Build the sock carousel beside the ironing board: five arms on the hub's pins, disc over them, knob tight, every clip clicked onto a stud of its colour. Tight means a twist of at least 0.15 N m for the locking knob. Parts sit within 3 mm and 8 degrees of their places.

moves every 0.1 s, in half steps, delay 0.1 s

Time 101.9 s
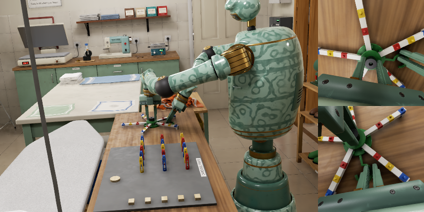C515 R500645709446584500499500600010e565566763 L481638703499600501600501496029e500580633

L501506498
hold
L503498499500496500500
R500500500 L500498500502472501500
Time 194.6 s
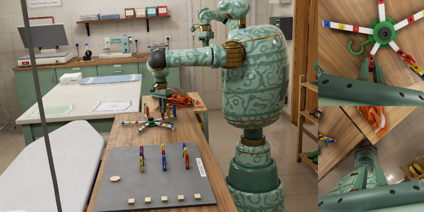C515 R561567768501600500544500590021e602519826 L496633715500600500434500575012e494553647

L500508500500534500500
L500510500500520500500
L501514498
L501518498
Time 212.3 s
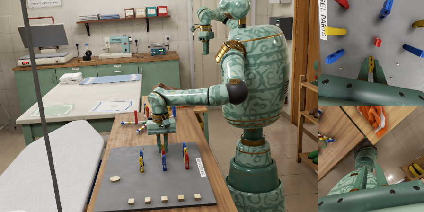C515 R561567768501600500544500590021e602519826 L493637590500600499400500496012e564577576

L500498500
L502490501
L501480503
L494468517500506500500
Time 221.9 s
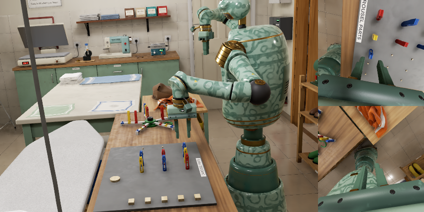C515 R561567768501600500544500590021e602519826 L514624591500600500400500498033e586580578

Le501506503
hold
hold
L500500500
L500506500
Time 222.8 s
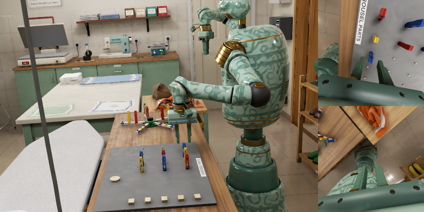C515 R561567768501600500544500590021e602519826 L514630590500600500400500497033e586583580

L503532499e502506504
L500518500
L500508500
hold
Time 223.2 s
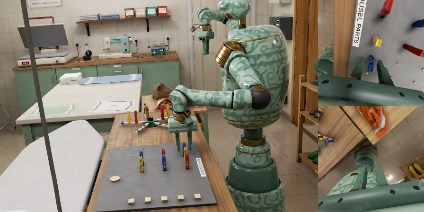C515 R561567768501600500544500590021e602519826 L514637590500600500400500497033e586585580

hold
hold
L500498500498500499467
hold
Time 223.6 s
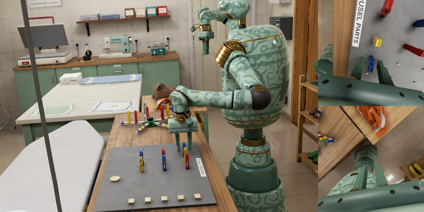C515 R561567768501600500544500590021e602519826 L514637590500600500400500496015e586584580

L500500500500500500500
hold
L501494498
L501484498
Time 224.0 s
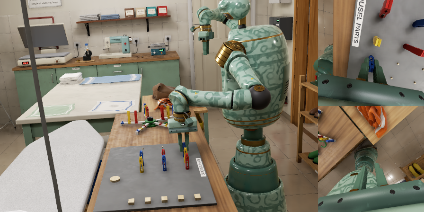C515 R561567768501600500544500590021e602519826 L514636590500600500400500496012e586584580

L498464503
L493442510500502500500e488466485
L482432529500510500500e469460482
L463430557500520500500e442454479
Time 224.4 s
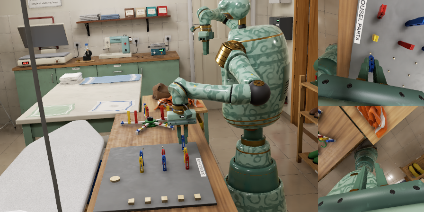C515 R561567768501600500544500590021e602519826 L512625593500600500400500500012e583577577

L448440583500528500500e414452482
L439460598500534500500e397458490
L434478605502536501500e384462503
L433488607503536499500e379458514
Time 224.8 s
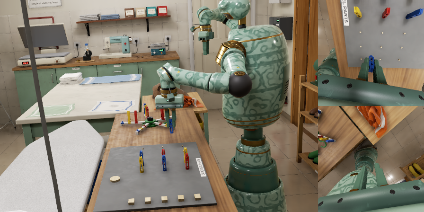C515 R561567768501600500544500590021e602519826 L500616614500600499403500524012e561567575

L431494610502536501500e374454528
L431496610502536501500
L432498609502538501500
L434498610503538502500
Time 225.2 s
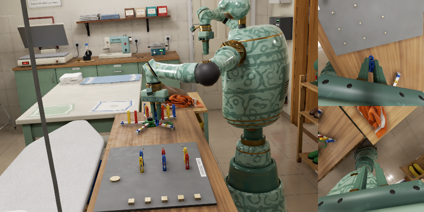C515 R561567768501600500544500590021e602519826 L485616637501600499413502550012e532554584

L434498610502536504500
L432498609501536503500
L432498609502538501500
L432498609503538502500
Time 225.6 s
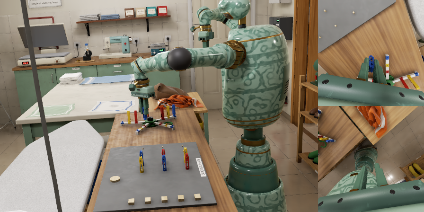C515 R561567768501600500544500590021e602519826 L471616661501600499431502572012e511545603

L432498609503538502500
L430498607501538503500e445494614
L430502607501536503500e456504617
L432506609502536504500e464514622
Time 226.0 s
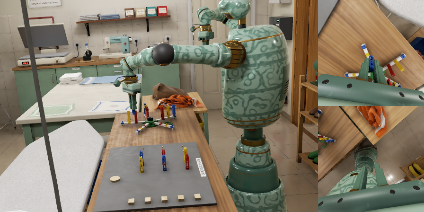C515 R561567768501600500544500590021e602519826 L456616685501600499454502589012e498544629

L435516601502536504500
L439528594501534503500
L452544574501526503500
L467550548502516504500
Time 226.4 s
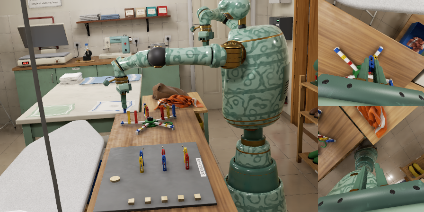C515 R560567768501600500544500590021e602519826 L444623706501600499476501597012e494553656

L480546523501510503500
L490534505501504503500
L494518498
hold
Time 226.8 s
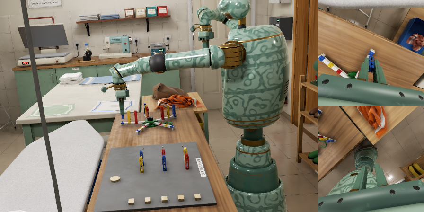C515 R561567768501600500544500590021e602519826 L442631709500600500480500598012e495559663

hold
hold
L499500497
hold
L500502500
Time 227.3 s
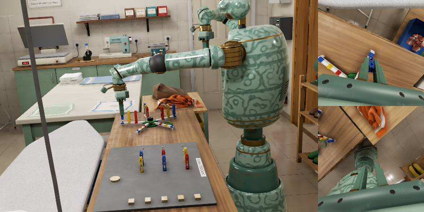C515 R561567768501600500544500590021e602519826 L441631709500600500480500598012e495559663

L500508500
L500512500
L500512500
L500510500500508500500
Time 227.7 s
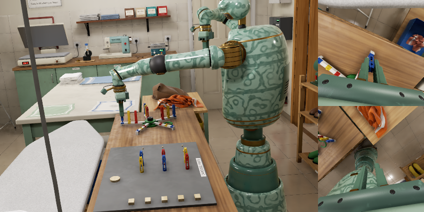C515 R560567768501600500544500590021e602519826 L441633709500600500480500598012e495561664

L501508498500522500500
L501508498500532500500
L501508498500536500500
L500508500500528500500
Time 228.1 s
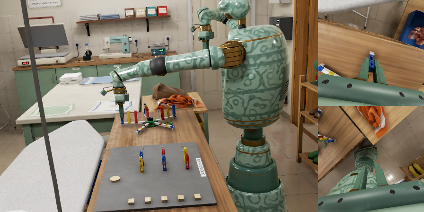C515 R561567768501600500544500590021e602519826 L441635709500600500501500600012e496563664

L501514498500514500500
L501520498
L501526498
L501526498
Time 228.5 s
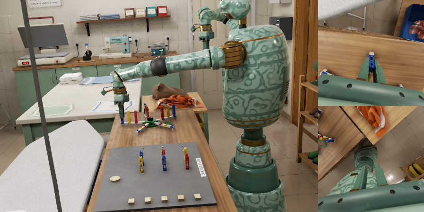C515 R561567768500600500544500590021e602519826 L441635709499600500508500600012e496563664

hold
L501522498
L501512498
L501504498e498494499
L501498498e497490501
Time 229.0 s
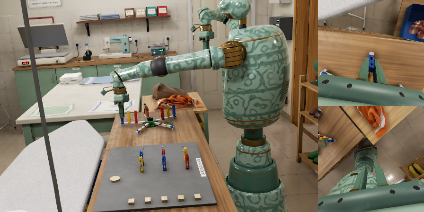C515 R561567768501600500544500590021e602519826 L441635709500600500508500600012e496563664

L501494498
hold
hold
hold
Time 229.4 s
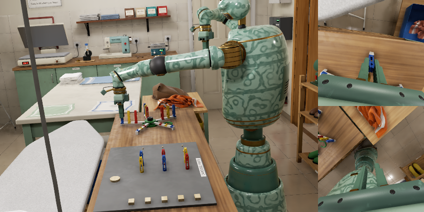C515 R560567768501600500544500590021e602519826 L441634709499600500508500600012e495562663

L502500501
L502504501
L503504499
hold
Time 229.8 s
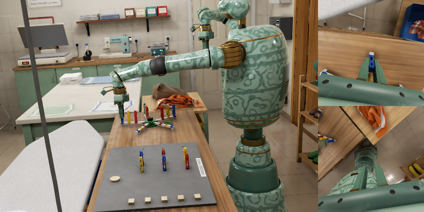C515 R561567768501600500544500590021e602519826 L441635709500600500508500600012e495562664

hold
L501502498
L501502498498500499521
hold
hold
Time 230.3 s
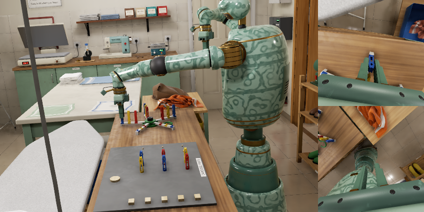C515 R561567768501600500544500590021e602519826 L441635709500600500508500600033e496562664

hold
L501494498
L501484498
L500464500
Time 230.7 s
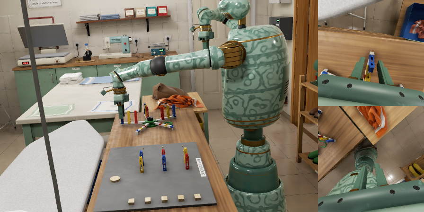C515 R560567768501600500544500590021e602519826 L441634709500600500508500600033e495562664

L500442500
L507424490500496500500
L514414471500488500500
L523422439500478500500e498436411
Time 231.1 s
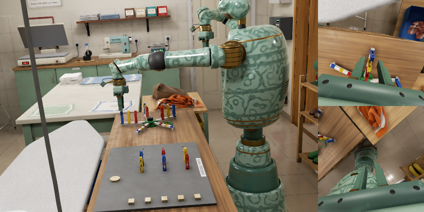C515 R560567768501600500544500590021e602519826 L442619706499600499504501600033e494553656

L535446409501468498500
L543470390501460498500
L546486382501458498500
L547494380499458497500
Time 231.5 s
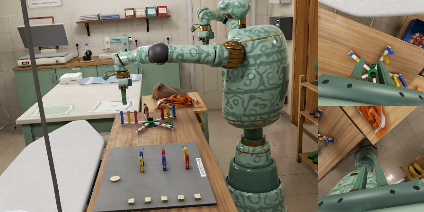C515 R560567768501600500544500590021e602519826 L451610684499600500476499597033e498544629

L548498381499458497500
L547500383499458497500
L548502381499458497500
L547502380498458499500
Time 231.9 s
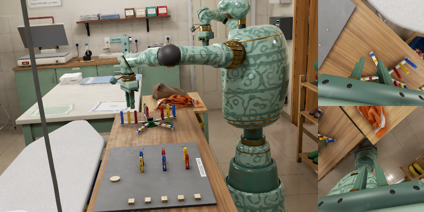C515 R561567768501600500544500590021e602519827 L461610659499600500447499585033e510545605

L548502381498458499500
L548502381499456497500
L547502383499458497500
L547502383499458497500
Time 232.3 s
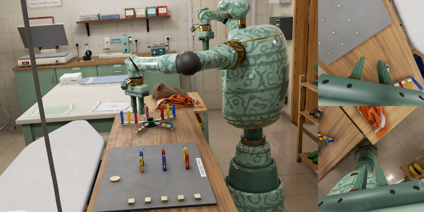C515 R561567768501600500544500590021e602519827 L471610633499600501423499564033e527552587

L547502380498458499500
L548502381498458499500e588552459
L548502381499458497500
L548508381499458497500
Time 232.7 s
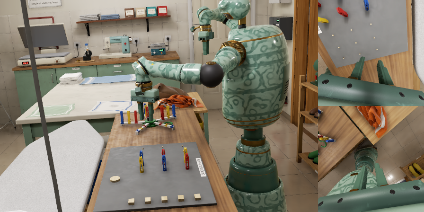C515 R561567768501600500544500590021e602519826 L481610608499600501407499537033e547562577

L548512381497458498500
L547522387498460499500e566534490
L543534397498462499500e557538496
L533544419498470499500
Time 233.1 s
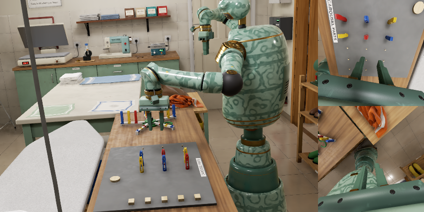C515 R561567768501600500544500590021e602519826 L490615584499600501400499508033e562570575

L523552446498480499500
L513548468498488499500
L506534487
L502520497
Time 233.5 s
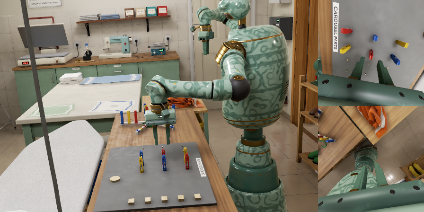C515 R561567768501600500544500590021e602519826 L493624576500600500400500498033e566574575

hold
hold
hold
L501510498e501510503
L500524500500498500500e500516504
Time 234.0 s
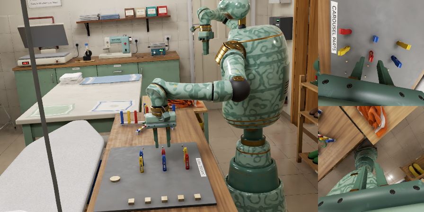C515 R561567768501600500544500590021e602519826 L493626576500600500400500498033e566575576

L500538500e501518506
L500546500
L500538500
L500526500
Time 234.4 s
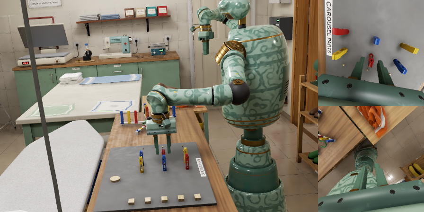C515 R561567768501600500544500590021e602519826 L493634575500600500400500497033e566578577

L502512501
hold
hold
hold
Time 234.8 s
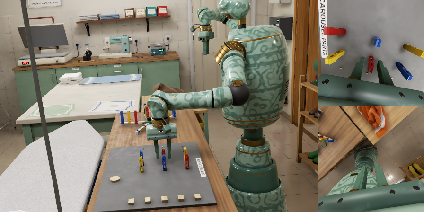C515 R561567768501600500544500590021e602519826 L493637576500600500400500497033e566578577

L500500500500500500467
hold
hold
hold
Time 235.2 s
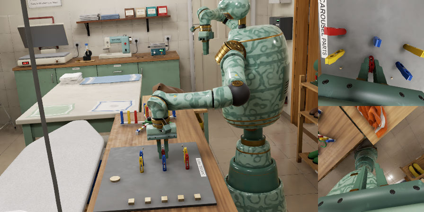C515 R561567768501600500544500590021e602519826 L493637576500600500400500497012e566578577

L500494500
L500484500
L500474512500498500500
L501466532500494500500e498488496
L500466559500492500500e495488497
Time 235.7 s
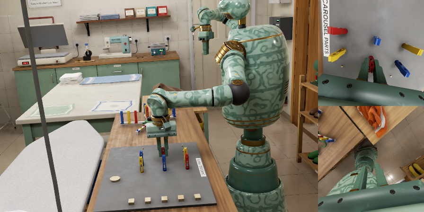C515 R561567768501600500544500590021e602519826 L493633578500600500400500495012e566576576

L497476589500488500500e486480496
L499486609500486500500e473476497
L499492619501486498500e462476499
L498494620501484498500e451474502
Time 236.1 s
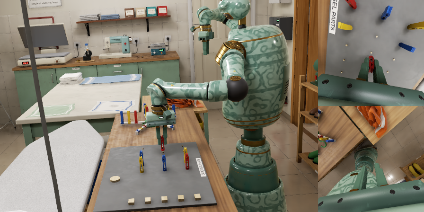C515 R561567768501600500544500590021e602519826 L493628598500600499401499486012e561572576

L498496620502484501500e440458504
L498498620502484501500e424442510
L498498625502484501500e409442522
L498498625502484501500e401452536
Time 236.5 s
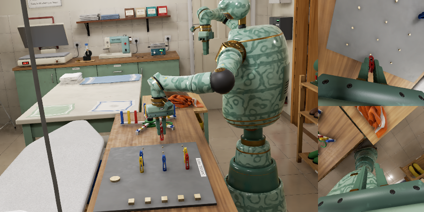C515 R561567768501600500544500590021e602519826 L493628624500600499403500474012e544561578

L499498623502484501500
L498500625502484501500
L498498625502484501500
L498498625503484499500
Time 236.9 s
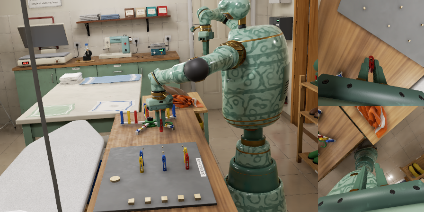C515 R561567768501600500544500590021e602519826 L493628651500600499407499463012e521552591

L498500625504484500500
L498500620503484502500
L498500613502486501500
L499502597502488501500
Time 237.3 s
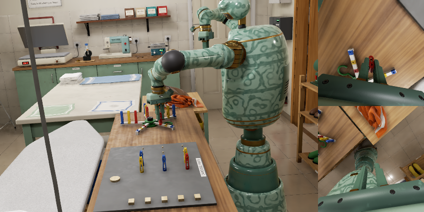C515 R560567768501600500544500590021e602519826 L493628677500600499412500452012e504548613

L498504580502490501500
L499506557502492501500
L500508533
L500506514502498501500
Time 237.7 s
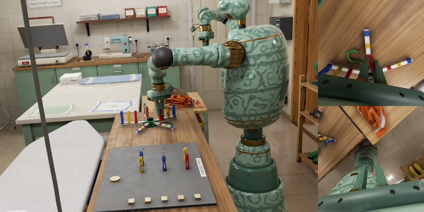C515 R560567768501600500544500590021e602519826 L493630692500600499416500446012e498548626

L500502504
hold
hold
L502504497500498500500
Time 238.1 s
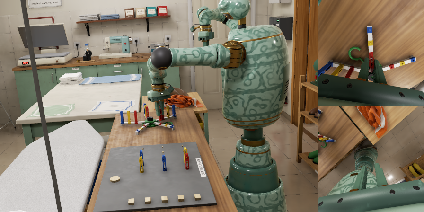C515 R561567768501600500544500590021e602519826 L492630694500600500416500446012e498548626

L504510493
L503512495500498500500
L501510498500496500500
L500508500500484500500
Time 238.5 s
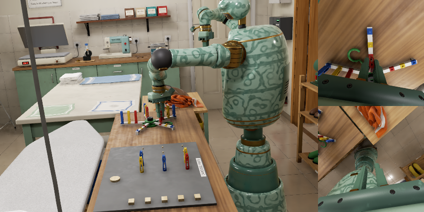C515 R561567768501600500544500590021e602519826 L493633693500600500417500444012e498549626

L500508500502472501500
L500506500502464501500
L501506498500466500500
L500510500500480500500
